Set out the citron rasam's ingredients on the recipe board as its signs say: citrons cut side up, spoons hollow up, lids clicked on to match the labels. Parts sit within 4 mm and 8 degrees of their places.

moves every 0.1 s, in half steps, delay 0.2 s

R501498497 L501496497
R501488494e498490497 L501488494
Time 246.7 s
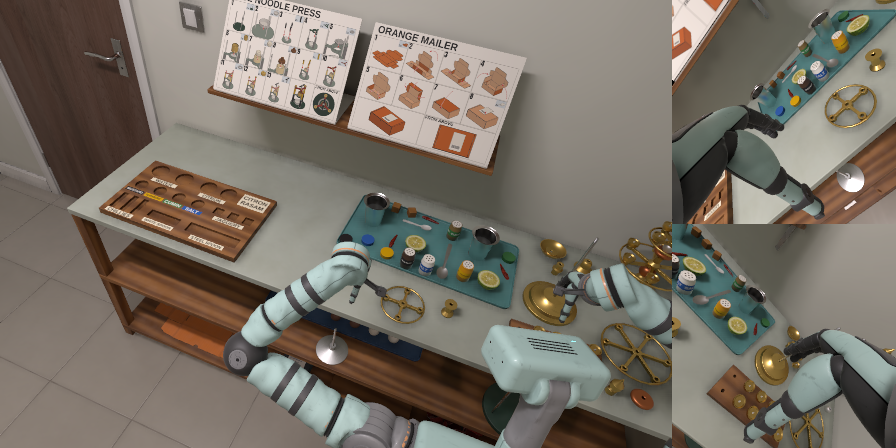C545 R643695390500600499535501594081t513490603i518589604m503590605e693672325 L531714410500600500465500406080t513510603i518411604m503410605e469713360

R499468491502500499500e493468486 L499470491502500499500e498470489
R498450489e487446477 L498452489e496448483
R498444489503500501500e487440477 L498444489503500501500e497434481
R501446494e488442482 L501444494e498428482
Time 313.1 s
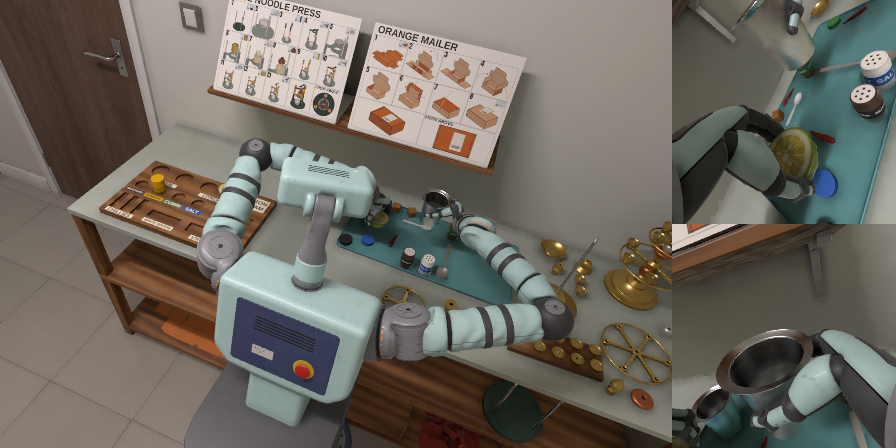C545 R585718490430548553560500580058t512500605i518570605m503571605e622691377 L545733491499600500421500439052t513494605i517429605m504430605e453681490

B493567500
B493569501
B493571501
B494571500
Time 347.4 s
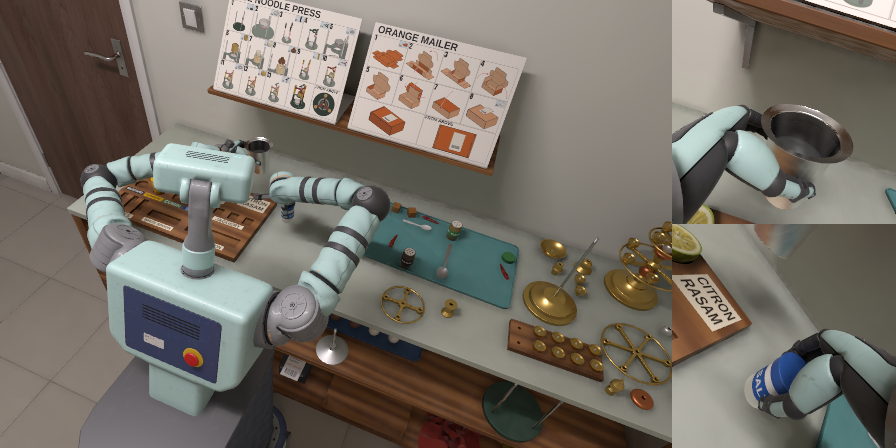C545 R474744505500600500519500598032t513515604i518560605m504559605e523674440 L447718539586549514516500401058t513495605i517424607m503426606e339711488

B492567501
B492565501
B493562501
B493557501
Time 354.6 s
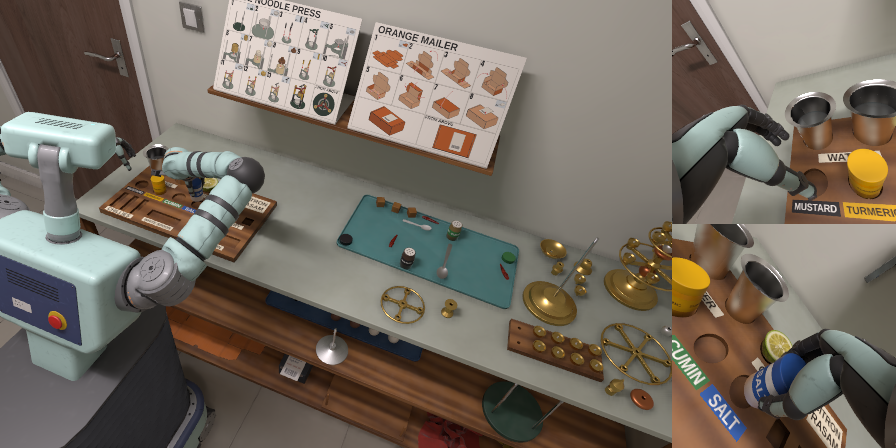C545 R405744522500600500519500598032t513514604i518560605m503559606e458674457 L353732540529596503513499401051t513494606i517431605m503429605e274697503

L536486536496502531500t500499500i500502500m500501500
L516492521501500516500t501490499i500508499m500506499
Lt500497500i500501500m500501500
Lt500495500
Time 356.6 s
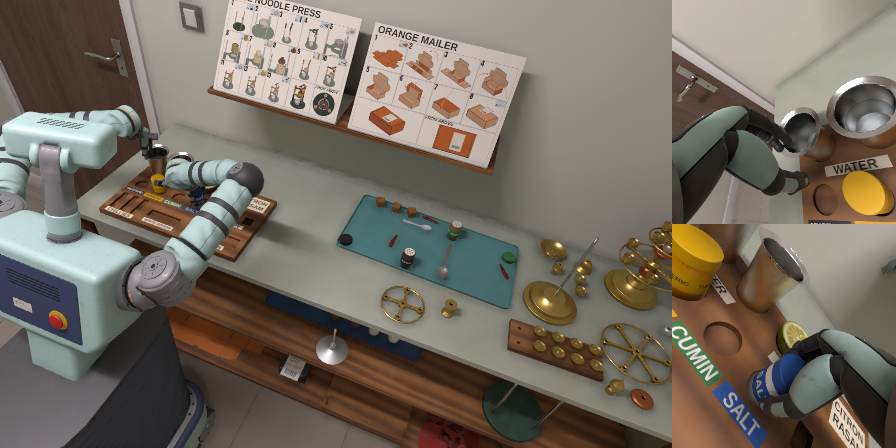C545 R404755523500600500519500598032t512514605i518559605m503559606e457681460 L362729547500600500511500401036t513485604i517436605m503436605e291694511

Rt501509499i500495499m500497499
Rt499500500i500499500m501500500
Rt500499500i500501500m500501500
Rt500499500i500502500m500502500
Rt500498500i500502500m500502500
Rt500498500i500503500m500503500
Rt501492500i500508500m500511500
Rt501492500i500511500m500513499
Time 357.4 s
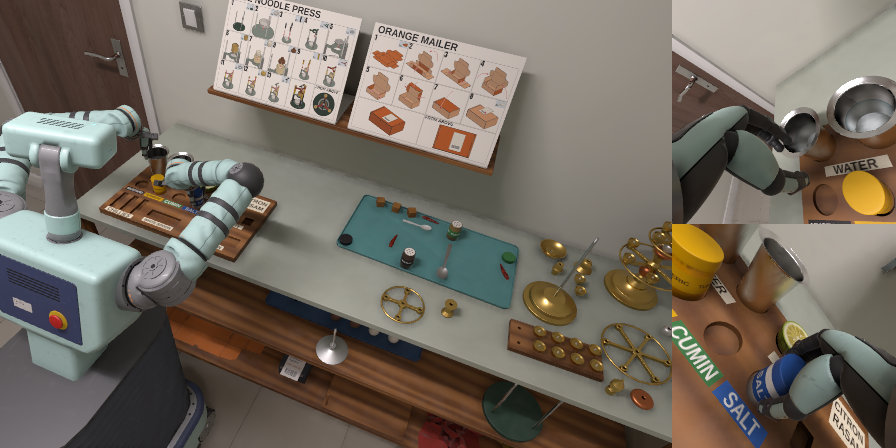C545 R404755523500600500519500598039t511511605i518563605m503562606e457681460 L362729547500600500511500401036t513485604i517436605m503436605e292694511

Rt501495500m500510499
hold
Rm500501500
hold
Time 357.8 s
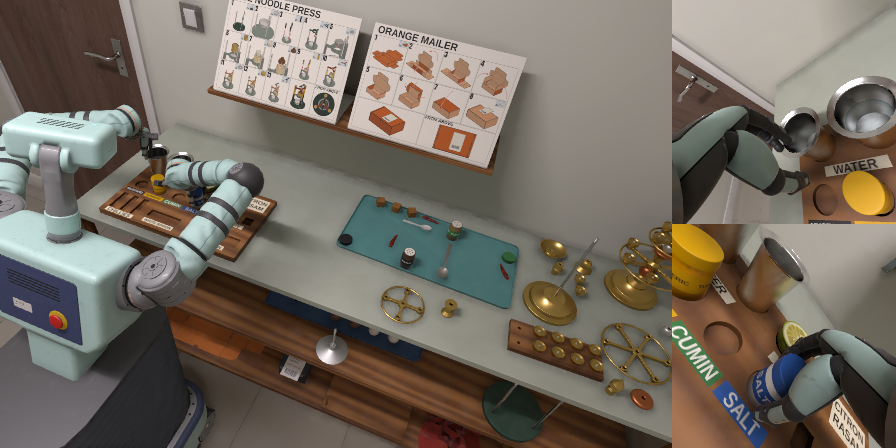C545 R404755523500600500519500598056t512505605i518573605m503574605e457681460 L362729547500600500511500401036t513485604i517436605m503436605e292694511

R501490497
R501476497
R498462497
R499454496
R499452496
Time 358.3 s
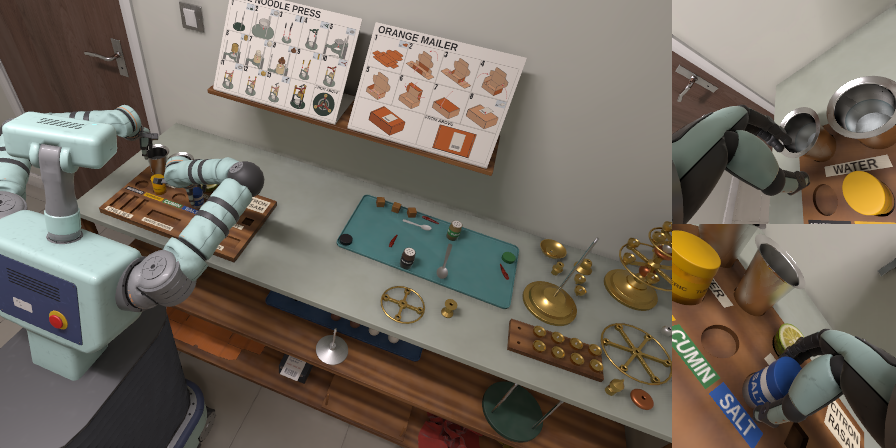C545 R404750523500600500518500598056t512505605i518573605m503574605e457678459 L362729547500600500511500401036t513485604i517436605m503436605e292694511

R501452497
R501460497
R501476497
Rt500505500i499494500m500494500
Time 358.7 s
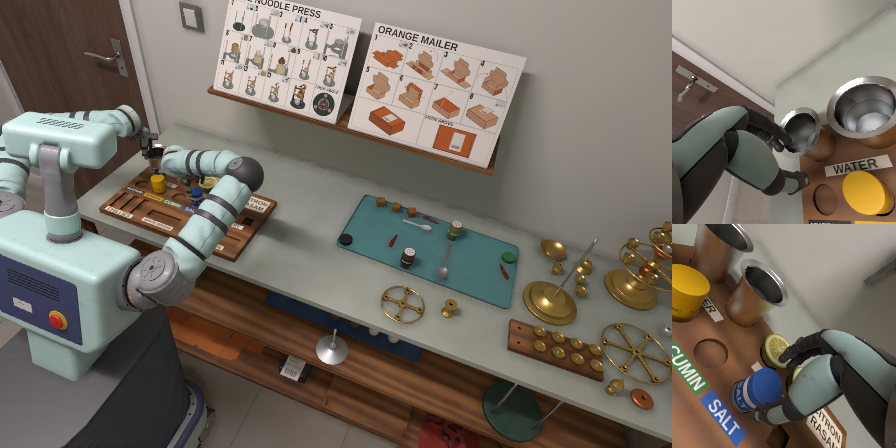C545 R404741523500600500518500598056t513505605i518573605m503574605e457673457 L362729547500600500511500401036t513485604i517436605m503436605e292694511

Rt500510500i499489500m500489500
R501500497t500511500i500488500m500488500
Rt500510500i500488500m500488500
R501500497t500510500i500495500m500494500
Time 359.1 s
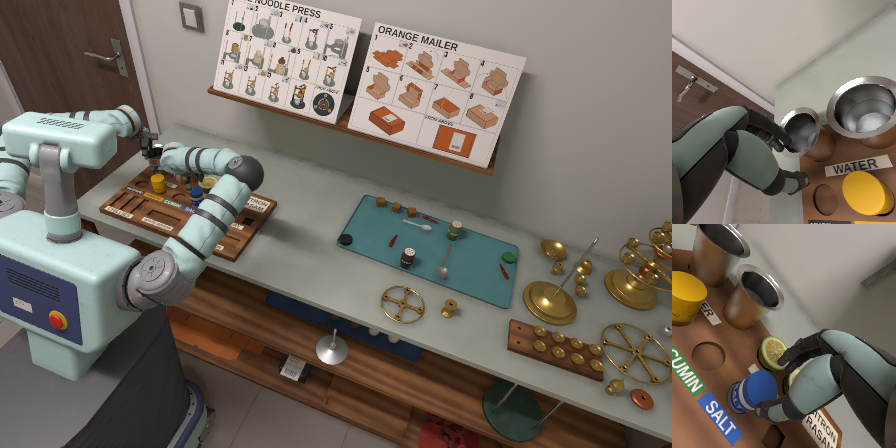C545 R404741523500600500518500598037t513514605i518563605m503563606e457673457 L362729547500600500511500401036t513485604i517436605m503436605e292694511

R499502498t500509500i500495500m500494500
R499504498t500504500i500496500m500496500
R501506497i500499500m500499500
R501506497t500505498i500496499m500497499
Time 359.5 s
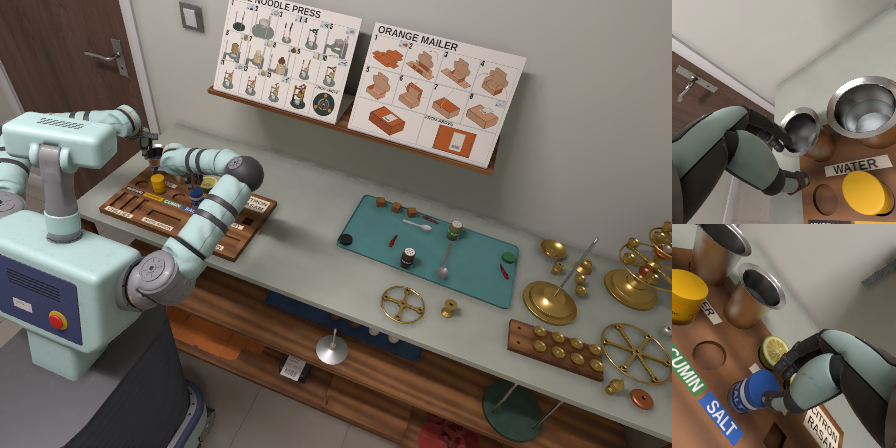C545 R404741523500600500518500598022t513522605i518557605m503557606e457673457 L362729547500600500511500401036t513485604i517436605m503436605e292694511

R501506497t500502500i500499500m500499500
R501504497t500505499i500496499m500497499
Rt501509498i500494499m500497499
R501498497t500499500i500501500m501500500
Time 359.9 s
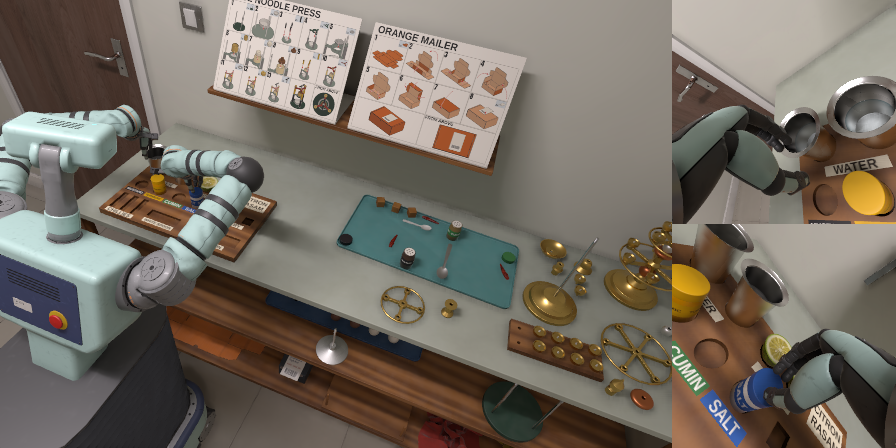C545 R404743523500600500519500598015t513526604i518553605m503554605e457674458 L362729547500600500511500401036t513485604i517436605m503436605e292694511

Rm500501501
Ri500504501
R501500497
R501506497
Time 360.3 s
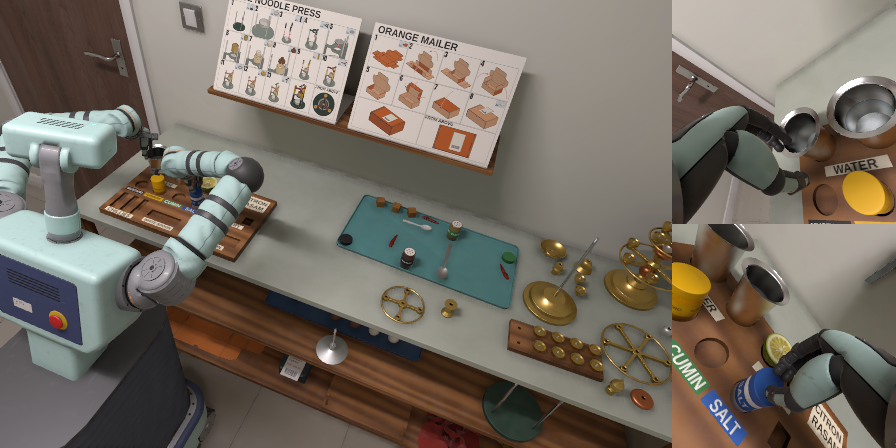C545 R404744523500600500518500598017t513525604i518554605m504554605e457675458 L362729547500600500511500401036t513485604i517436605m503436605e292694511

R501510497
R501512497
R501518497
R501522497
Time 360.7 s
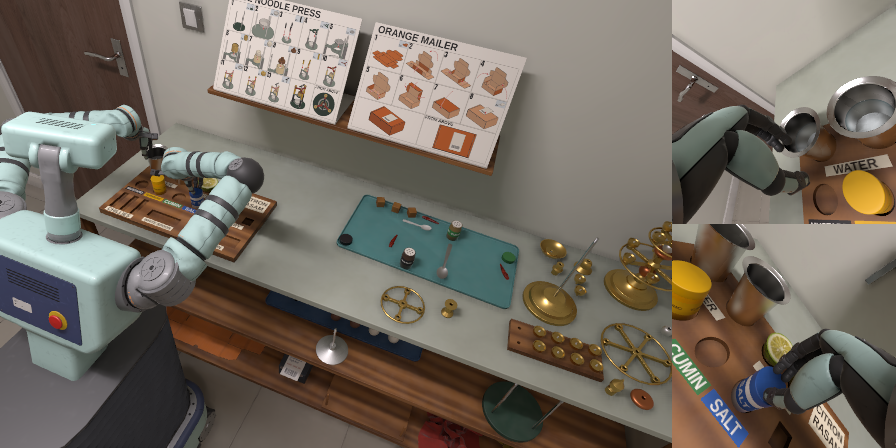C545 R404744523500600501518499598018t513524604i518555605m503554605e457675458 L362729547500600500511500401036t513485604i517436605m503436605e292694511

R502524499
R502526499t500500501
Rm500501500
hold
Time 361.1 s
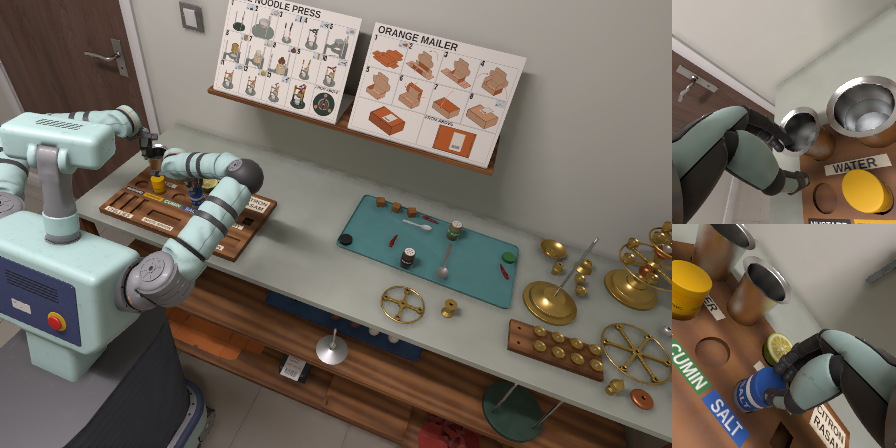C545 R404745523500600501518499598018t512524604i518555605m503554605e457676458 L362729547500600500511500401036t513485604i517436605m503436605e292695511

Rt501500501
hold
hold
R502478499t501496500i501503500m500503500
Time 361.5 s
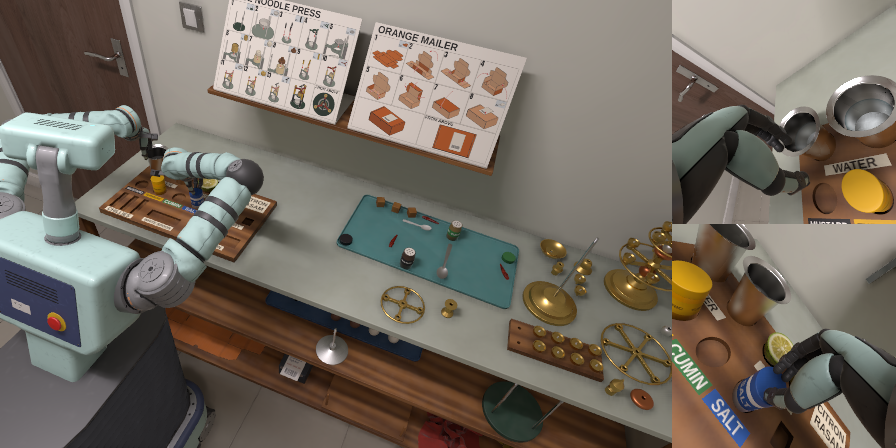C545 R404745523500600500519500598018t512524604i518555605m503555605e457676458 L362729547500600500511500401036t513485604i517436605m503436605e292695511

R509460499t501495500
R538460499502504499500t500496500i500502500
R572472496502508499500t500499500
R590482496502510499500
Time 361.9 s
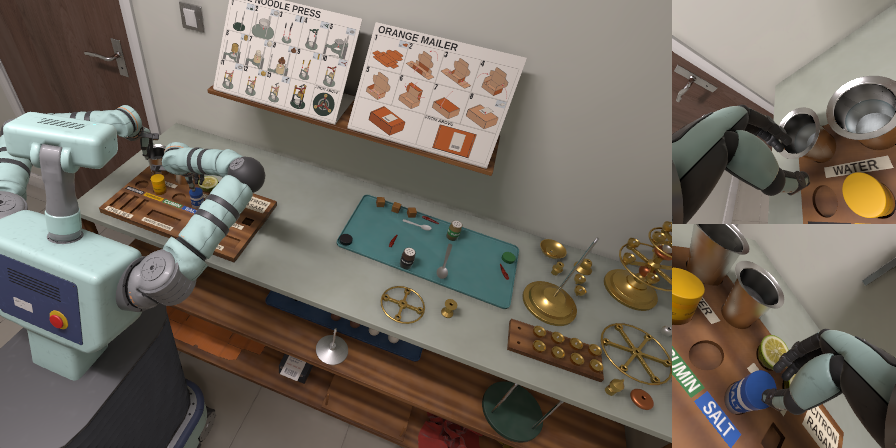C545 R408740524500600499520501598024t513521605i518557605m503557605e460673455 L362729548500600500511500401036t513485604i517436605m503436605e292694511

R595492500500512500500t500498500i500503500m500503500
R596496504500512500500t500494500i500506500m500506500
R596496504500512500500i500506500m500506500
R596496504499512498500
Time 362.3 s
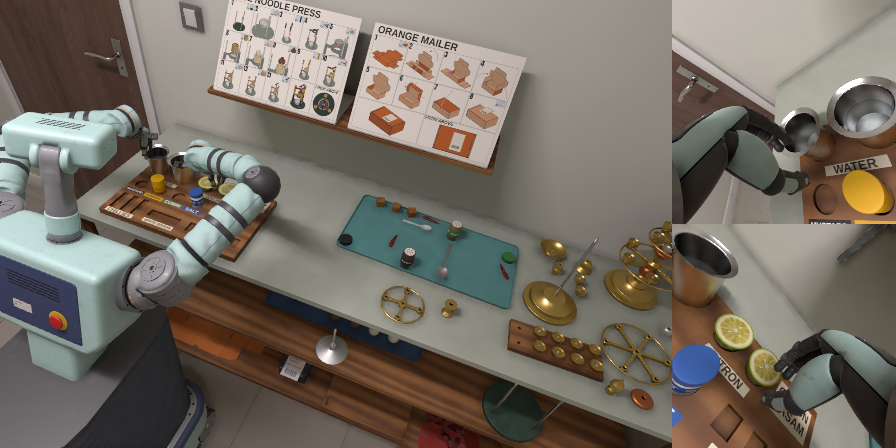C545 R428737524500600500528500596029t513519605i518560605m503560605e471674447 L363729547500600500511500401036t513485604i517436605m503436605e291694511

R595494502499512498500e527508472
R594494501500512500500e524508475
R589494501502510499500
R572496500502508499500
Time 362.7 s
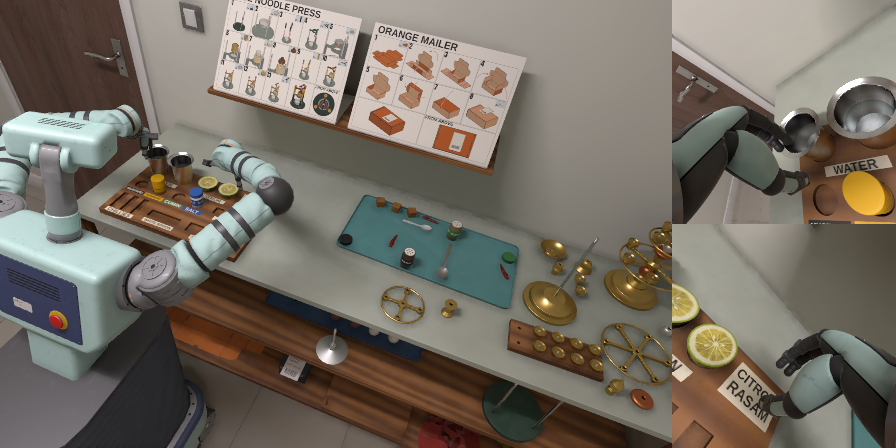C545 R450737525500600499536501593036t513515605i518564605m503564605e478676440 L363728547500600500511500401036t513485604i517436605m503436605e291694510

R553496501500506500500
R529498500
R506496498
hold
